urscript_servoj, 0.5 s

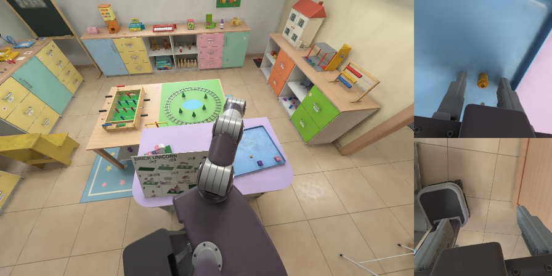R joints 43 17 30 101 0 31 -43, 323 -432 1031, 0 0 -100, 0 -100 0, 94. L joints 48 67 27 57 0 30 131, 373 531 810, -1 -1 -100, 1 100 -1, 45. Torso joints 812. Base. Head 65 56. Camera -28 65 1676, 24 51 -83, 91 -42 0
servoj([0.7507, 0.2985, 0.5305, 1.7662, 0.0004, 0.5475, -0.7514]) # right
rq_move(0) # right
servoj([0.8316, 1.1635, 0.4722, 0.9914, 0.0016, 0.5280, 2.2950]) # left
rq_move(132) # left
set_torso([0.812])
set_base([0.000, 0.000, 0.0000])
set_head([1.1342, 0.9754])

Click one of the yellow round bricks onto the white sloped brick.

servoj([0.8334, 1.1830, 0.4731, 0.9800, 0.0015, 0.5164, 2.2935]) # left
set_base([0.000, 0.000, 0.0001])
